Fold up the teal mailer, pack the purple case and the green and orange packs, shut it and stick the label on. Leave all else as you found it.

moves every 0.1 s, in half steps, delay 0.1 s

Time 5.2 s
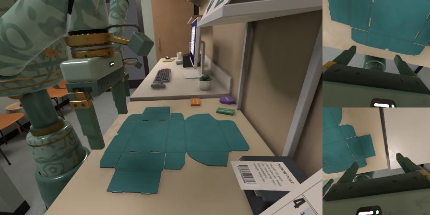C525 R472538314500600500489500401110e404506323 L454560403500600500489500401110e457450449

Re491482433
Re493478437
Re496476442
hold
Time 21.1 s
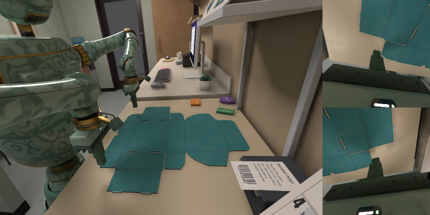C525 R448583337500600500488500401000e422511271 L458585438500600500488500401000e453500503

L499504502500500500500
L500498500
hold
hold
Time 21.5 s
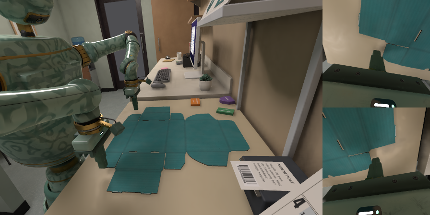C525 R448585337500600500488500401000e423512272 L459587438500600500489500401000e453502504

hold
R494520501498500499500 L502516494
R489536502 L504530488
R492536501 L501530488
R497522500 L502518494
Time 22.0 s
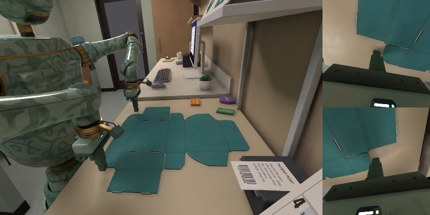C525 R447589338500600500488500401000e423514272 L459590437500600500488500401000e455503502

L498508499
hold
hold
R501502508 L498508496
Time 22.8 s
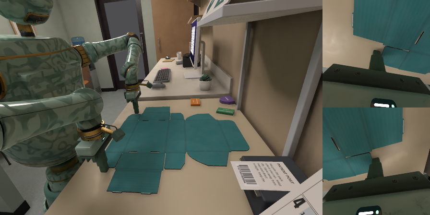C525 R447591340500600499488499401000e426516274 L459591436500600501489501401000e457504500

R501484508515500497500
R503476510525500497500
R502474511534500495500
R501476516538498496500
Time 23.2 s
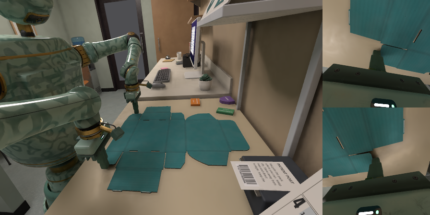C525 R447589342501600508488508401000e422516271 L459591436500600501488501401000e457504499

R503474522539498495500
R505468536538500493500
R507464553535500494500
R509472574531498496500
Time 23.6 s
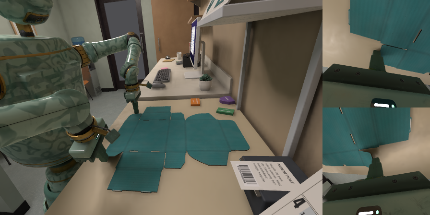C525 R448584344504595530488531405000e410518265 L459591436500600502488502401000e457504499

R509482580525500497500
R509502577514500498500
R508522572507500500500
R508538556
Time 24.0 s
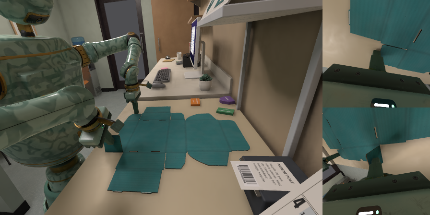C525 R450579361506587548490549413000e417521268 L459591435500600501488501401000e457504499

R505544539
R501542521501500498500
R500534510 L501502496
R499520504 L500502490
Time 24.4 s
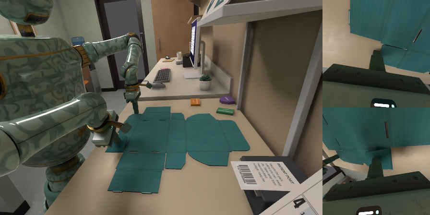C525 R451588370506587549490550414000e425527274 L459591435500600500488500401000e457504499

L499500484497500500500
R499512502 L498492483490500500500
L498482483479500501500
L497472480468500503500
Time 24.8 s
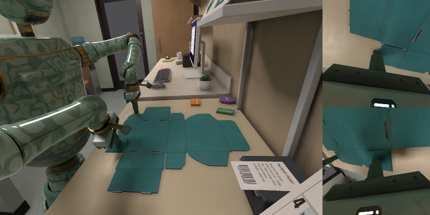C525 R451589370506587549490550414000e425528275 L459591434500600500489500401000e457504499

L499470479461500505500
L496470472455500506500
L495468461455500506500
L492464438458500506500
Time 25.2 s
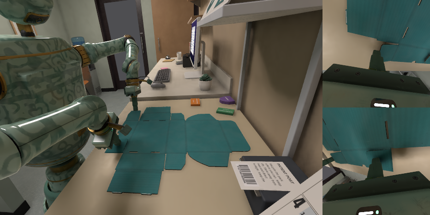C525 R451589370507587549490549414000e425528274 L459585432498597476489476404000e447508512

L490466414464500505500
L491482410473500502500
L491502413482500501500e550508448
L491528423
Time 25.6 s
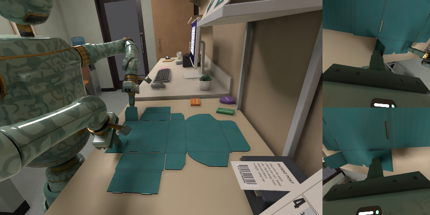C525 R451589370507587550490550414000e425528274 L458579420495590456489456411000e448510511

L493544440
L495546464
L497538480
L499522494
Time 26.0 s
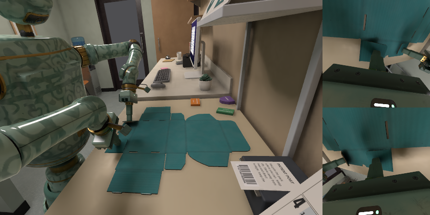C525 R451589370507587550490550414000e425528274 L456586405494587451489451414000e458515500

L500510500
L500508500
hold
R500506503 L500504500
R500482497 L501480508
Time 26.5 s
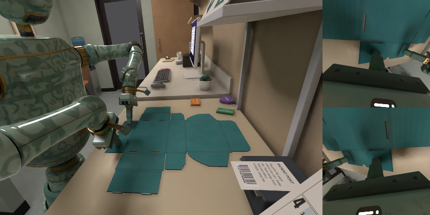C525 R451589370507587549490550414000e425528275 L456589404495587450489450414000e458516499

R498454486e488466486 L503454520
R495442464 L504444538
R491452443 L504454558500500500500
R489470429 L507470570
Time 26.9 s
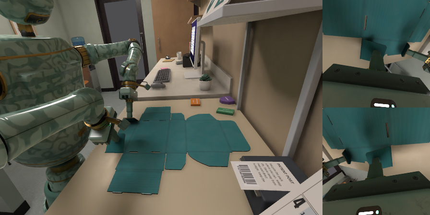C525 R451583368506587550490550414000e422523272 L456583406495587450490450414000e455511504

R494482422 L513482575
R515492428493500502500 L530492566507500500500
R540496437486502502500 L553496553514500498500
R570502448478504503500 L579502535521500499500
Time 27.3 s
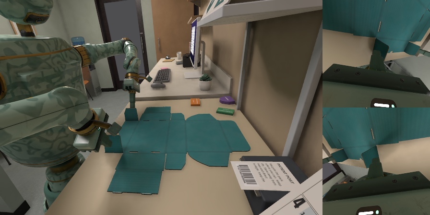C525 R450577351506587548490549413000e408519264 L459577422495587451490451413000e443510516

R592504455471504505500 L600506524530500497500
R603506460468504506500 L609506515532500497500e558468436
R605506462468504506500 L612504515532500497500e559466426
R603504460468504503500 L612502515532500494500
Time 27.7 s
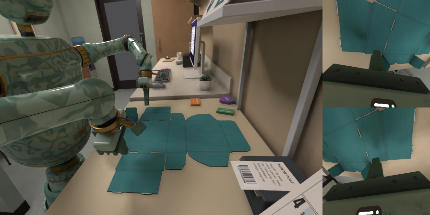C525 R464577343504594535487535407000e419516269 L475578427496594465489465407000e451506508

R602502462468504503500e572468560 L609502515532500494500
R599504462468504503500e569472565 L605504514532500494500
R594508466470504503500e564480568 L599510512529500495500
R567526478479504501500 L571526506521500496500
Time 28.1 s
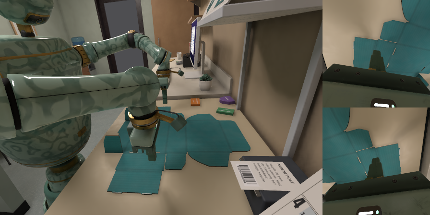C525 R488579334501599510483510402000e434510281 L501579430498599490488489401000e461502492

R538542489487502500500 L539542502512498497500
R514536495 L516534502
R506514499 L504514501
R500502500 L500502500
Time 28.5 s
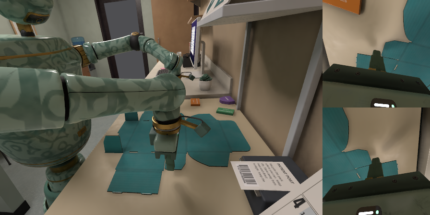C525 R498584331500600500481500402000e441512289 L511585431499600500489499401000e466505482

hold
hold
hold
R502518501 L501520496501502498500
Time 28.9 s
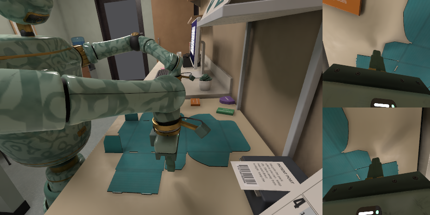C525 R498585331500600500481500402000e441512289 L511585431500600500489500401000e466505482

R504536501500502500500 L504536491501504498500
R504536501 L504536491
R503522500 L502520497
R499508502
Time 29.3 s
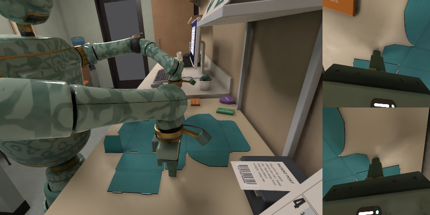C525 R499590331500600500480500402000e442515290 L512590430500600500487500401000e467509480

L497504500
hold
hold
R498504509 L498504496
R499504517 L498504493
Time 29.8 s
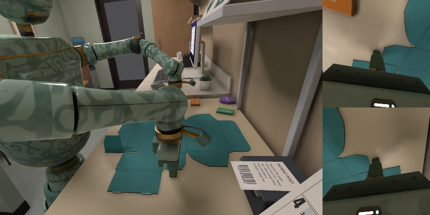C525 R499591331500600500480500402000e442515291 L512592430501600500487500401000e467509480

R502502524 L497504490
R503500520 L497504488
R500492513507502500500
R501484506514504498500
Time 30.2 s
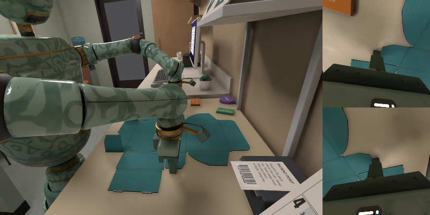C525 R500591334500600500481500402000e444515293 L512591429501600501487501401000e467509479

R500478507525506497500
R501476508532508497500
R500476513538508496500
R503474520538508496500
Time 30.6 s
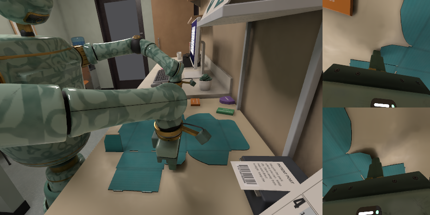C525 R500588335501599511477511403000e440517288 L512591429501600501487501401000e468509479

R502468534537508498500
R504462551534508498500
R507470573531506499500
R509482580526506499500
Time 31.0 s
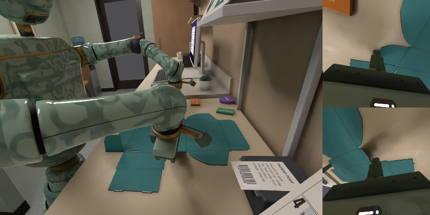C525 R500582339505593536472535411000e436520283 L512591429501600502487502401000e468509478

R509502580516504499500
R510522573508502499500
R508538556
R505544539
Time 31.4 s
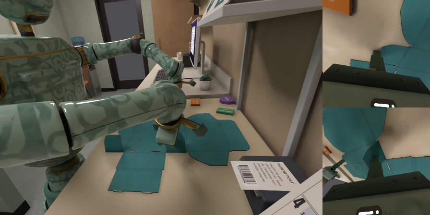C525 R502580355506587548470548418000e440524288 L512591429501600501487501401000e468509478

R503542522
R500536513500500500500 L498504493
R499520504 L497502488
R499514502 L496502482497500500500
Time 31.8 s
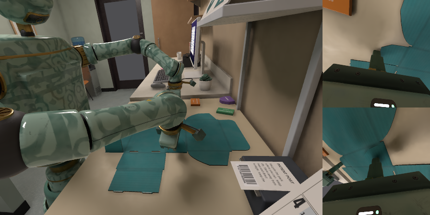C525 R503588363507587549470549418000e442529292 L512591429501600501487501401000e468509478

L496492479489500502500
L496482479479500504500
L497474478466500505500
L497472478459502504500
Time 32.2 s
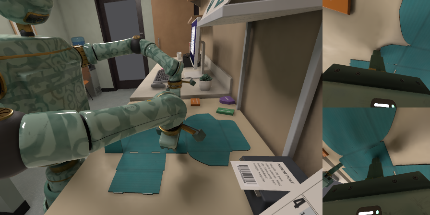C525 R503589362507587549470549418000e442529292 L512590428500600496487496401000e467509480

L496470469456502504500
L494468458457500507500
L490464434460500507500
L487468412462500507500
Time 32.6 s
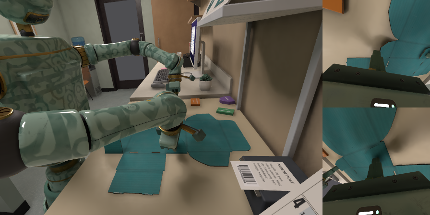C525 R503589362507587549469548418000e442529292 L511583425497595470488470405000e463513490

L489484406472500504500e513516477
L490504414483500502500e516512462
L491530423492500501500
L493544440
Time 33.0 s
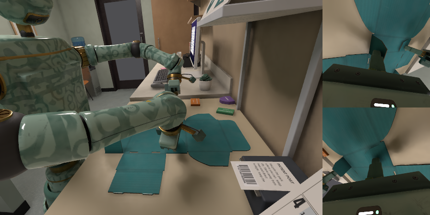C525 R503589362507587549470549418000e442529292 L509580406494588452489452413000e466516485

L495546464
L499538482
L500522493
L500512497
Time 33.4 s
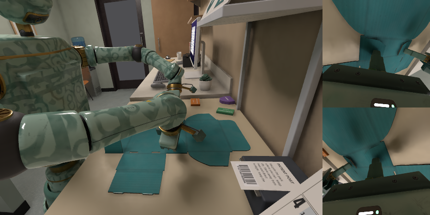C525 R503589363507587549470549418000e442529292 L508588397494587451489450414000e468521479

hold
hold
R497486500 L502484504
R496460492 L502462511
R495444474 L505446529
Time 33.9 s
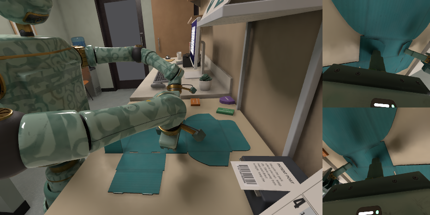C525 R503589363507587549470549418000e442528292 L507589397494587451489450414000e468521479

R491448456 L502452547
R491466443 L505466559
R491480436 L507480563e483488542
R492488431 L509488567e481490541
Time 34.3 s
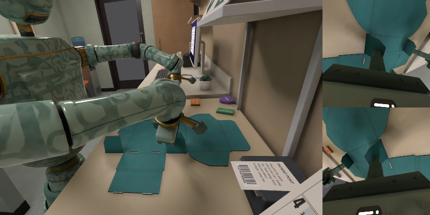C525 R502578354507587549470549418000e438523286 L509579406494587451489450414000e465516486

R486488436500504503510 L500490566503504500510
R468476473498522513508 L465482536513522490500
R446468514496544525500 L426476501526542479517
R445470536496558532504 L406472481532554474500
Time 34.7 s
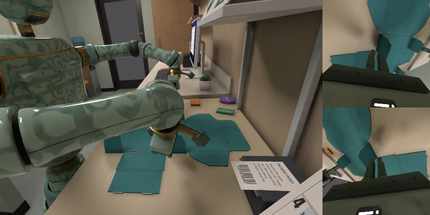C525 R498575343507587549463547420006e432521279 L507576418494588454482453413010e461513494

R457480537497562533500 L405474470533556477512
R475492536499560532500 L415482453527556481500
R489502534498558529500 L424490435521554483512
R500512533498558526500 L428496420515554487500
